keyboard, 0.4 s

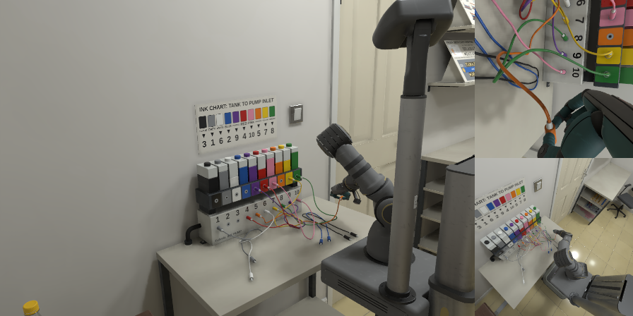R 419 588 1404, 35 76 56, -85 0 53, 3, tips 15 28 91, 15 48 92, 6 38 53. Base. Camera 696, -1 26 96, 100 5 0

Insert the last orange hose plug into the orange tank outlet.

> a48 r29 s23 k2 q29 x2
